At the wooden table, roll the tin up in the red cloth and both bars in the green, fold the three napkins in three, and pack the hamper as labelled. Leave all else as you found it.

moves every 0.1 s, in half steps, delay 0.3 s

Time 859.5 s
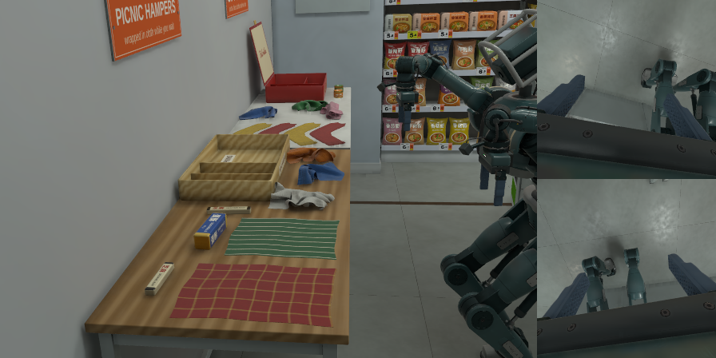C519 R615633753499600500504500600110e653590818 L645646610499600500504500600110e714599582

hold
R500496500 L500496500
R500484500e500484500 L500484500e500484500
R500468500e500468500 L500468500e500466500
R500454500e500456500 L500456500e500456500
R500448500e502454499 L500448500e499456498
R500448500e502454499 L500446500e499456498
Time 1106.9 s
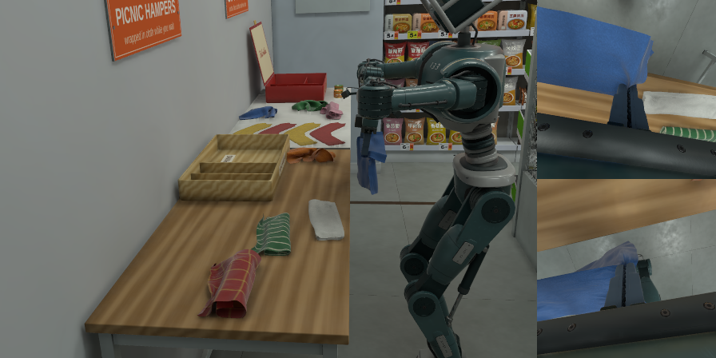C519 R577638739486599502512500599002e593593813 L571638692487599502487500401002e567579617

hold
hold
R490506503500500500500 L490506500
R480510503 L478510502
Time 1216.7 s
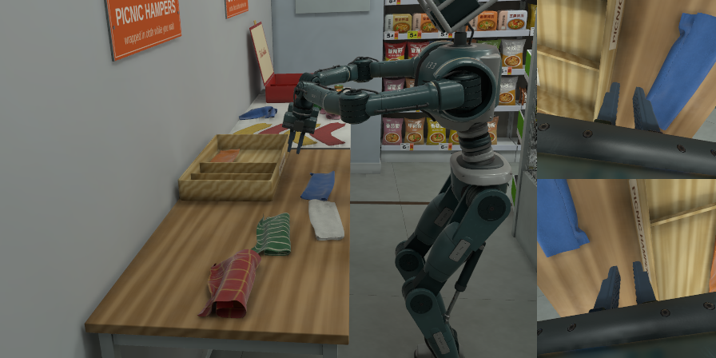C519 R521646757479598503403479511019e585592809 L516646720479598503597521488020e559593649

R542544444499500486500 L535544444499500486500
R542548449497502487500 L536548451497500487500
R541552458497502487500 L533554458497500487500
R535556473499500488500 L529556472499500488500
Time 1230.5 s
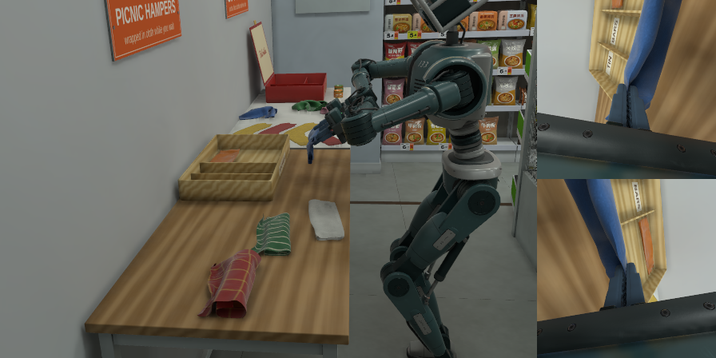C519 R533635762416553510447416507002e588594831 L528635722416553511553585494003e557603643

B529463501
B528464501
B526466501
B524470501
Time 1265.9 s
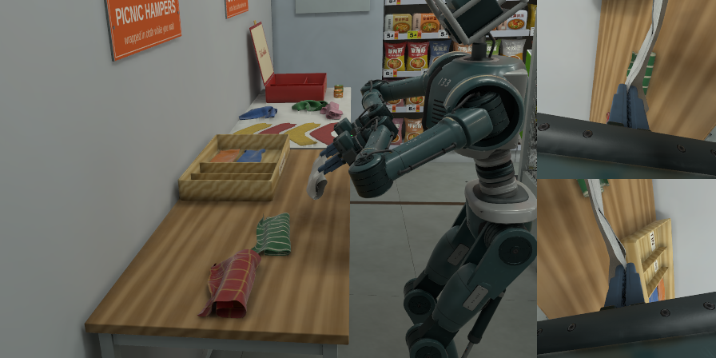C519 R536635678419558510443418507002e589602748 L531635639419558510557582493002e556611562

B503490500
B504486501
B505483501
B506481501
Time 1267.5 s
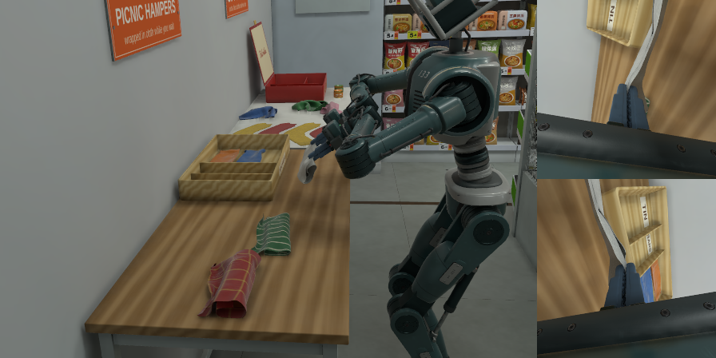C519 R529635716419558509443418507002e582602786 L525635677419558510557582493002e551611599

B513459501
B513459501
B512459501
B512459502
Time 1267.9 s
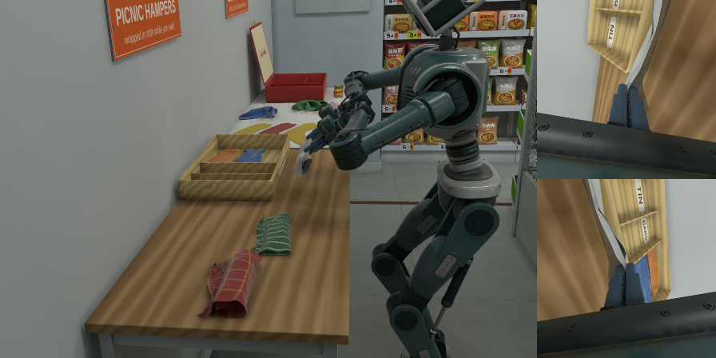C519 R526635733419558509443418506002e578602803 L522635693419558509557582494002e548611616

B512459502
B512460502
R500500500 B511461501
B511462501
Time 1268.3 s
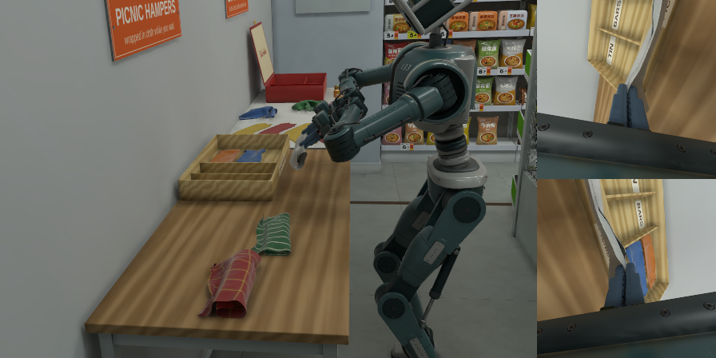C519 R523635750419558508443418506002e575602821 L519635711419558509557582494002e546611634

B511463501
B511465502
B510466502
B509468501
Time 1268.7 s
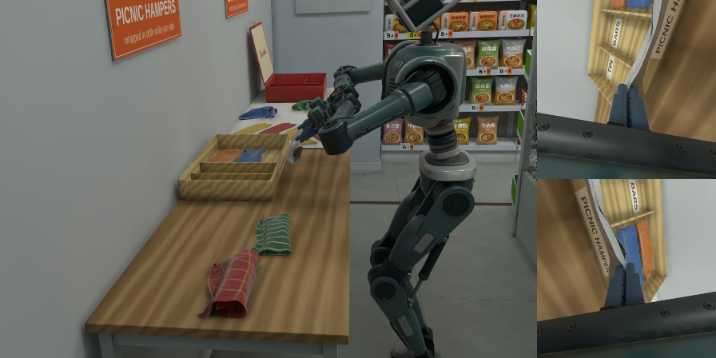C519 R520635766419558508443418506002e572602837 L517635727419558508557582494002e543611650

B509470501
B508473501
B507475501
B507477501
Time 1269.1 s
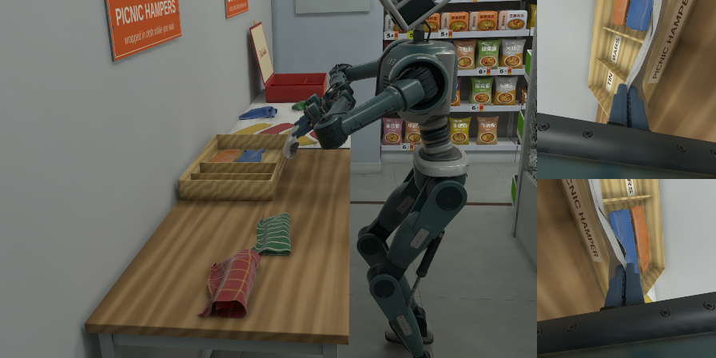C519 R518635780419558508443418506002e569602851 L514635741419558508557582494002e541611664

B506480501
B505483500
B504485500
B504488500
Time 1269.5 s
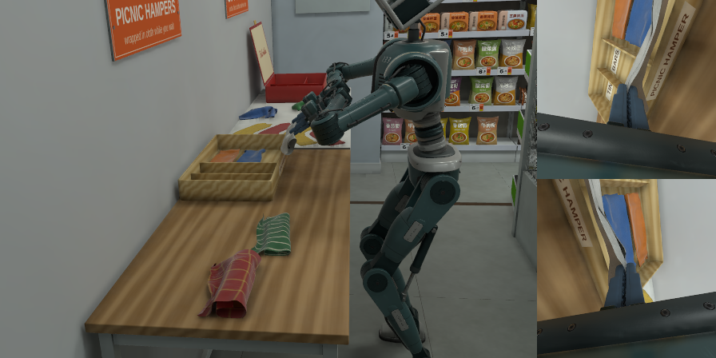C519 R516635790419558507443418506002e567602861 L512635750419558508557582495002e540611673

B503491501
B502495501
hold
hold
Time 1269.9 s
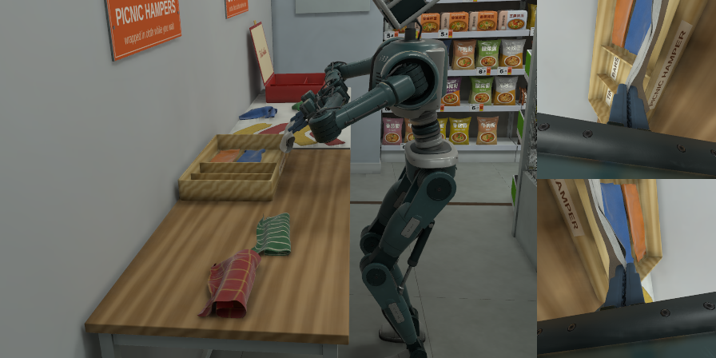C519 R515635795419558507443418506002e566602866 L511635756419558508557582495002e539611679

hold
hold
hold
R492500506 L492500506
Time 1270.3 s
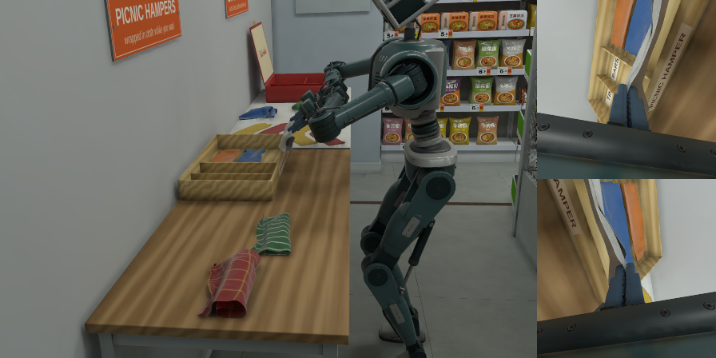C519 R515635795419558507443418505002e566602866 L511635756419558508557582495002e539611679

R484500515500500497500 L481500515500500497500
R473500524499502496500 L471500525499502496500
R467500529498502494500 L465502530499502493500
R465500530499502493500 L462502530499502493500
R465502530499502493500 L464500531499502493500
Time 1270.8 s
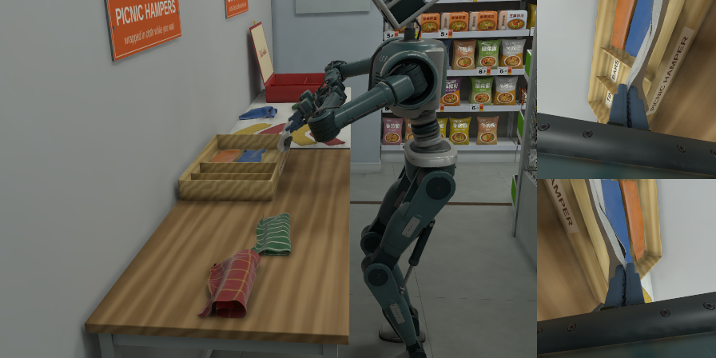C519 R511635798420559508441420506002e567600868 L507635759420559508559580494002e538611681

R465502530499502493500 L464500531499502496500
R464500531 L462500533499502496500
R465500530499500496500 L462502530499502493500
R465504530499502493500 L462504530499502493500
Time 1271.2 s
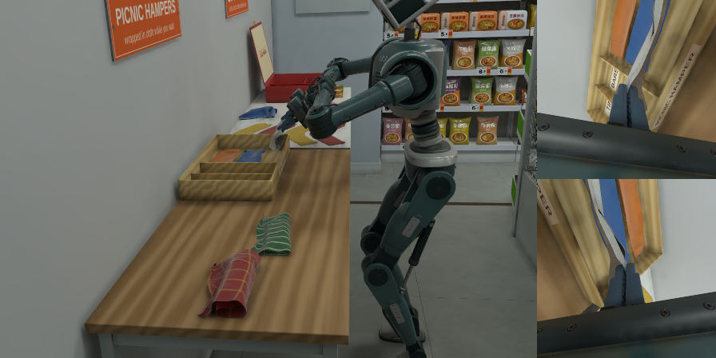C519 R504635804423563509437422507002e570598872 L500635765423563508562578493002e536609686

R464510526499502493500 L463510527501502494500
R465520520499502493500 L463520521501502494500
R470530514 L468530515499500493500
R472538507499500496500 L471538508499500493500
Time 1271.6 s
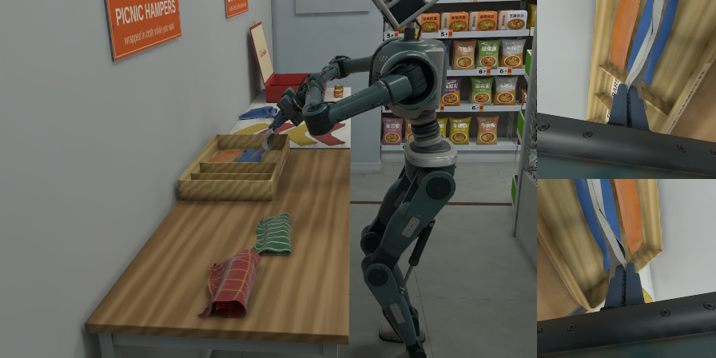C519 R497636810426567509434425508002e571596873 L492636771426566509566575492002e535608692

R472542504499500493500e490506490 L474542505499500496500
R474542503499500493500 L474544503499500496500
R477542503499500493500 L477544503499500493500
R484546502499500493500 L483544501498500491500
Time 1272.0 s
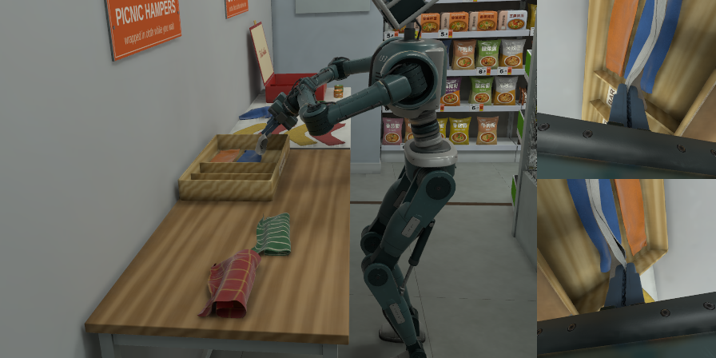C519 R490644812429570509431428509002e570598871 L486644773429570509569572492002e535610695

R493546501497500487500 L496546501499500486500
R507544499497500480500 L507544499498500481500e501504507
R520536499497500474500 L519536498497500474500
R528526496496500470500 L528524496495500468500
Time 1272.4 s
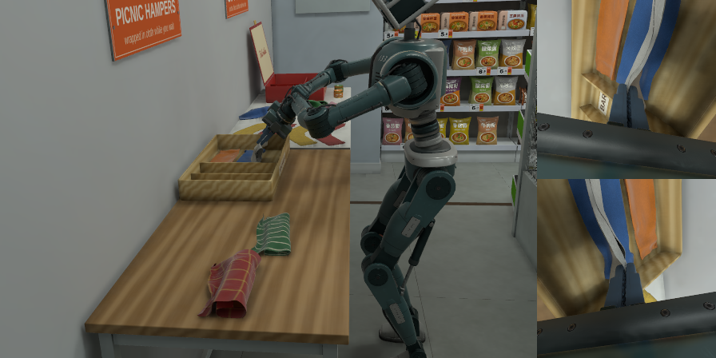C519 R487654813435576508425435510002e568601869 L482654774435576508575565491002e536613696

R529518495496500465500 L529518495496500465500
R529518495496500465500 L528518496496500465500
R526520497496500465500 L526520497496500465500
R523524497496500465500 L523524497496500465500
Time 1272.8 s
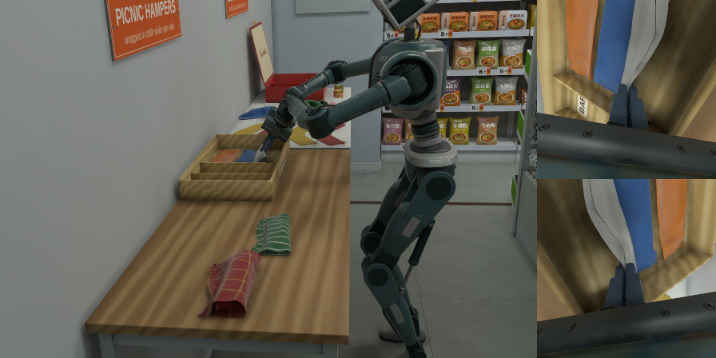C519 R492659812451587506414450511002e566601867 L487659773451587506586550490002e536613698

R520526497496498465500 L520526497496500465500
R519528498496500465500 L519528498496500465500
R516526498496500470500e483500478 L516528498496500470500
R512524499497500474500 L513526497497500474500
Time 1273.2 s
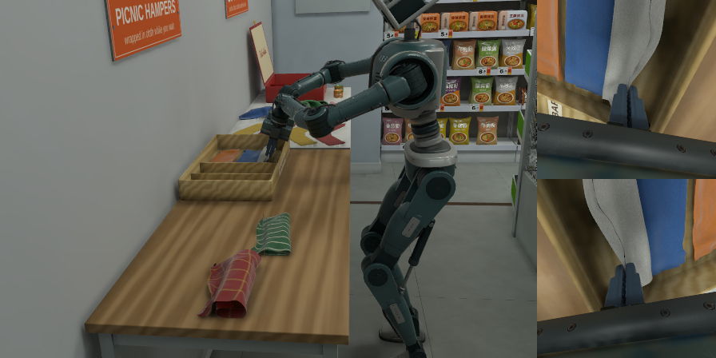C519 R497664811474597503404474512002e563601864 L492664772474597503596526488002e536613702

R507520499498500481500 L509520498497500480500
R507516499499500486500 L506514501497500487500
R504508502498500491500 L503508500498500494500
R501504502
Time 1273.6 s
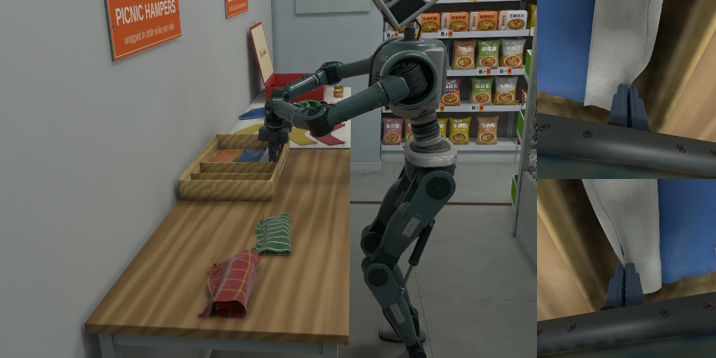C519 R500670811494600501401494513002e560601860 L495670772495600501599505488002e537614707

R500502500500500500500 L500500500
hold
hold
hold
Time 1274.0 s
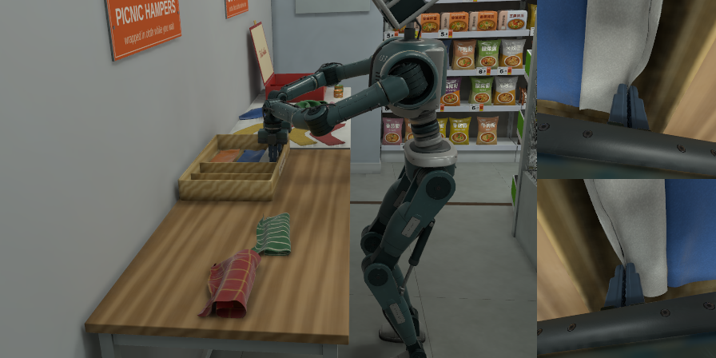C519 R500670811497600500401497512002e559602859 L495670772496600500599504488002e537614708

hold
L497500500
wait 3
R503502500499500496511 L503500500499500496511
R503502500499500493500 L504500499499500493500
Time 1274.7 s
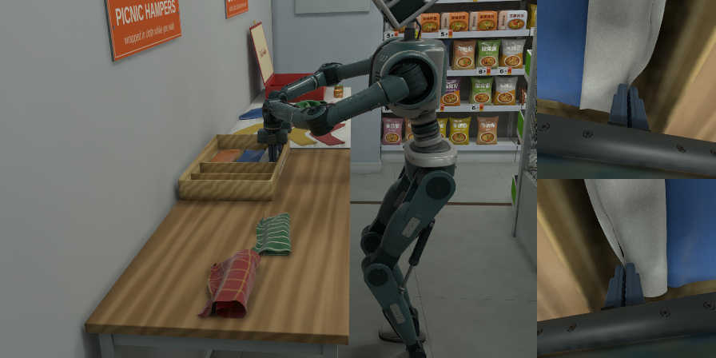C519 R500670811496600500401496512002e559602859 L495670772496600500599504488002e537613708

L503500500499500493500
hold
L500500500
hold
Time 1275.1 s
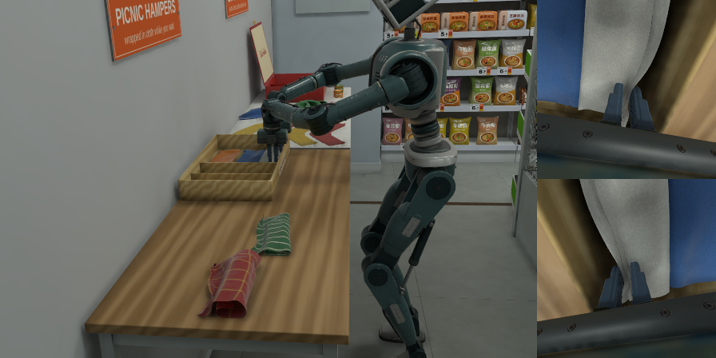C519 R501671811500600500401500512013e559602858 L496670772500600500599500488013e537613710

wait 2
R504500499500500490500 L504500499499500493500
R509500498498500481500 L507502499498500484500
R509502498497500480500 L509502498497500480500
R510502500497500480500 L509500498497500480500
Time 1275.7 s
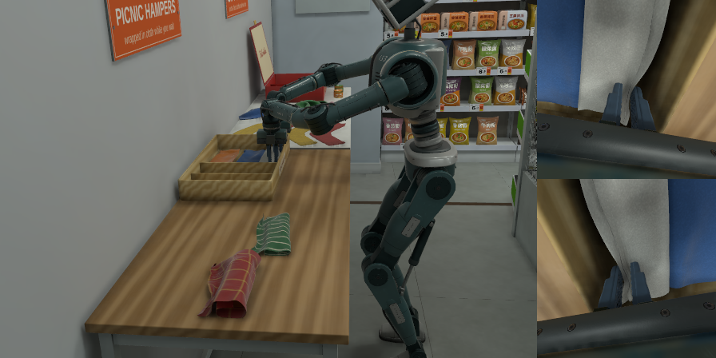C519 R501670811502600500401502512013e558602857 L496670772502600500599498488013e537613710

L507498499499500486500
hold
L500500500
hold
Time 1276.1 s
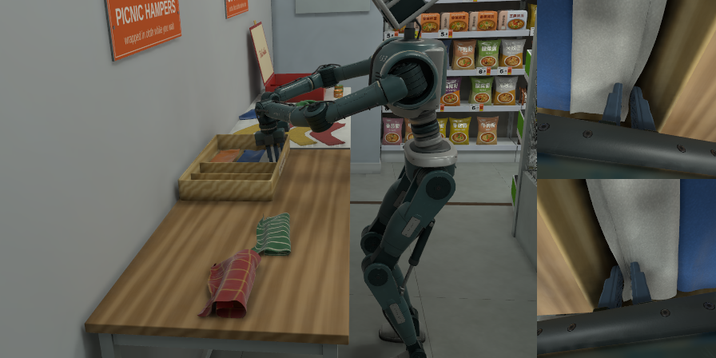C519 R503671811515599498402515512013e556603854 L498670772516599498598484488013e537612715

hold
hold
hold
R498500501
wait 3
R500488500 L500488500500500503500
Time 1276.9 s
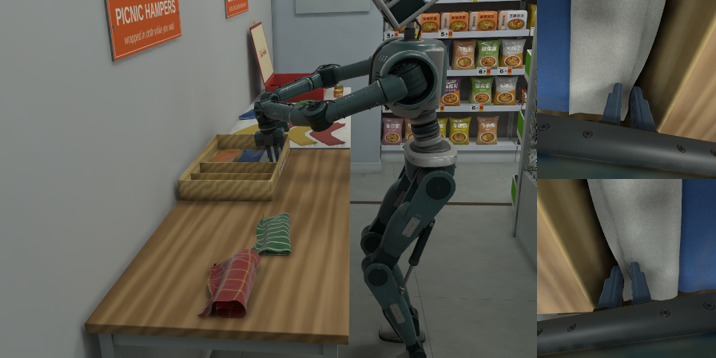C519 R503671811515599498402515512013e556603854 L498670772516599498598484488013e537611715

R498474501501500502500 L497476500
R498460501501500504500 L497460500501500504500
R497450500501500507500 L497452500501500507500
R497446500501500507500 L497446500501500507500
R496446501501500507500 L496446501501500507500
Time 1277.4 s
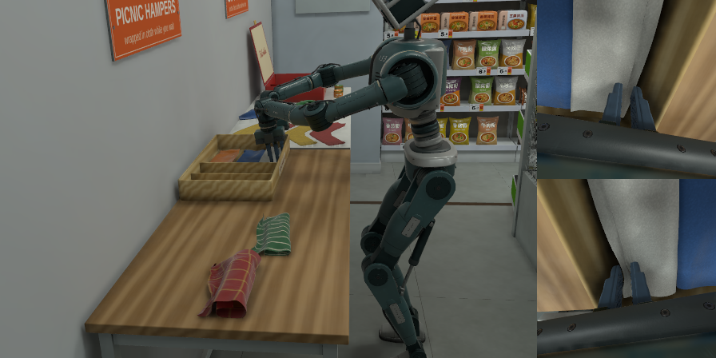C519 R502667811514599498402514512013e556601855 L497667772514599498598485488013e536610714

R493448501502500509500 L493446501502500509500
R490448500503500510500e500468510 L490448500501500512500
R490452500500500510500 L490452500500500510500
R491458502499500508500 L493460501501500507500e492476493
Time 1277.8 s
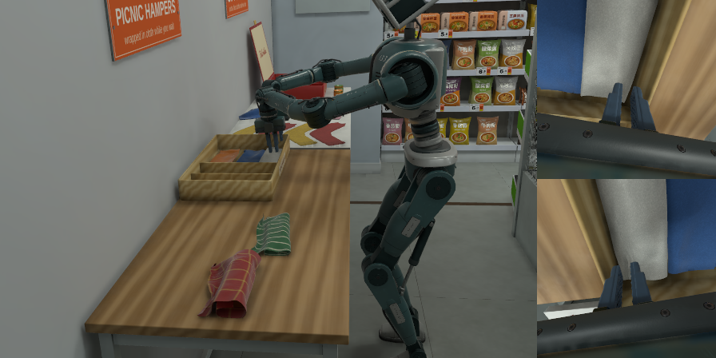C519 R502656811509600499401509512013e557596858 L497656772509600499599491488013e534606711

R494468502501500507500 L493468501501500507500
R496478501 L496480501
L497490500
hold
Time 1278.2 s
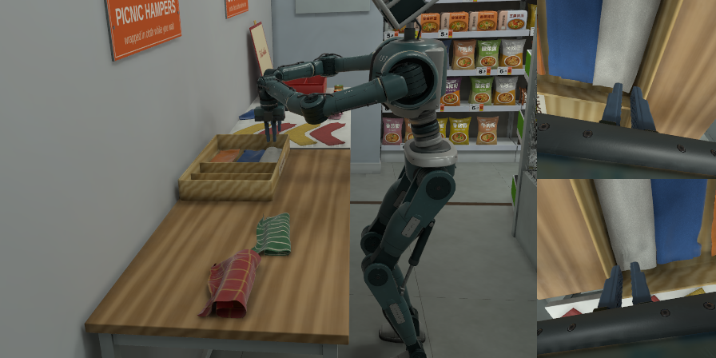C519 R500646811501600499401502513013e558591860 L495646772502600500599498488013e533602709

R500500500
L501500502
hold
hold
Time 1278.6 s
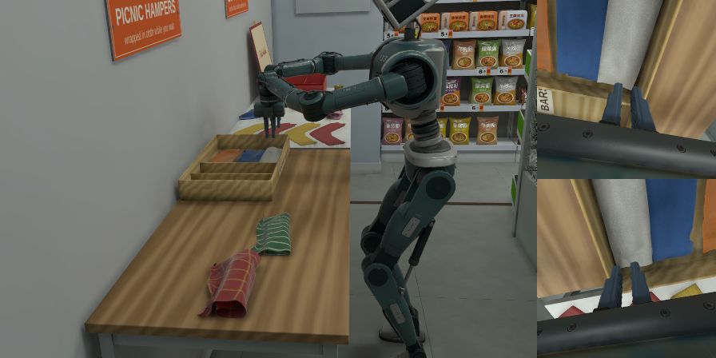C519 R499644811500600500401500513013e557591860 L494644772501600500599499488013e533601709

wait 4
B500501500
B500503500
L502500499 B501506500
B501508500
B501510500
B500512500
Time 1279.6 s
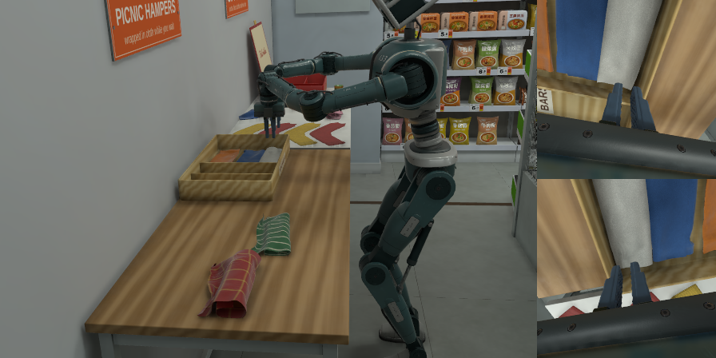C519 R499644810500600500401500513013e557590859 L494644771501600500599499488013e533601708

B501514500
L500500500 B501516499
B501518499
B501520500
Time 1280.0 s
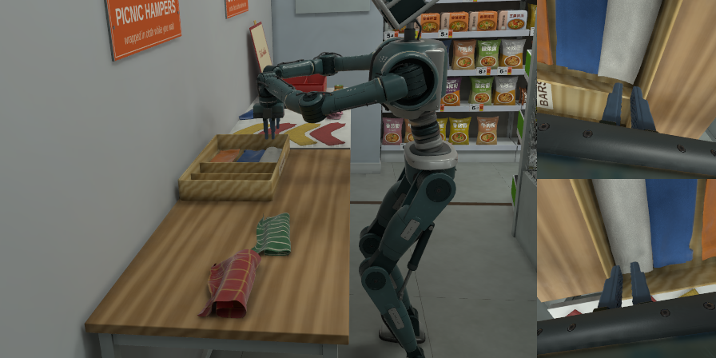C519 R498644806500600500401500513013e556591854 L493644766501600500599499488013e532601703

B501521500
B501523500
B502524499
B502526499
